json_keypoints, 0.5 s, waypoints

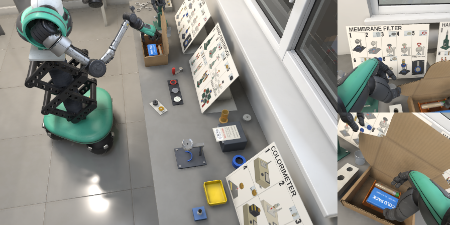R 566 -26 882, 0 17 -99, 100 -1 0, 63, tips 15 8 124, 24 86 126, 6 86 126, -10 42 61, -21 39 55. L 654 143 962, 12 -56 -82, -98 -20 -1, 11, tips 15 -29 124, 15 -65 126, 6 -44 74, -10 -40 66, -21 -39 60. Base. Camera 462 -1426 1933, 9 61 -78, 99 -16 -1
{"right": {"points": [565.5, -46.3, 1000.0, 524.7, -25.7, 881.6, 607.5, -26.9, 881.8], "thumb": [14.6, 8.0, 124.1], "index": [23.6, 85.8, 125.6], "middle": [6.5, 86.1, 125.7], "ring": [-9.8, 41.5, 60.5], "little": [-21.3, 39.4, 55.0]}, "left": {"points": [638.9, 210.0, 1060.3, 638.6, 139.5, 962.0, 668.7, 145.8, 962.3], "thumb": [15.2, -28.6, 124.5], "index": [15.2, -65.1, 125.7], "middle": [6.2, -43.6, 74.2], "ring": [-9.9, -40.5, 65.6], "little": [-21.5, -39.3, 59.6]}, "base": [0.0, 0.0, 0.000]}

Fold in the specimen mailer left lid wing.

{"right": {"points": [548.5, -38.5, 1176.5, 515.4, -25.5, 1054.5, 598.9, -26.8, 1060.5], "thumb": [14.7, 7.9, 124.1], "index": [23.5, 86.3, 125.6], "middle": [6.4, 86.4, 125.7], "ring": [-9.7, 40.6, 65.6], "little": [-21.6, 39.3, 58.9]}, "left": {"points": [639.0, 209.8, 1060.4, 638.7, 139.6, 961.9, 668.8, 145.8, 962.2], "thumb": [15.3, -28.5, 124.4], "index": [15.0, -64.9, 125.6], "middle": [6.0, -43.9, 73.6], "ring": [-9.9, -40.4, 65.5], "little": [-20.8, -39.4, 59.2]}}
